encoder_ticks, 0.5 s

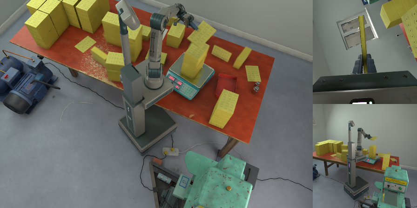R joints -52 14 -26 108 -66 106 51, 445 -2 578, 0 -100 -10, 28 10 -96, 10. Torso joints 599. Base. Camera -645 -836 1940, 31 34 -89, 78 -62 3
1458,2212,1754,3278,1302,3257,2626,10,599,0,0,2048

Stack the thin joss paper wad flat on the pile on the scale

1402,2272,1827,3355,1326,3248,2590,0,599,0,0,2048
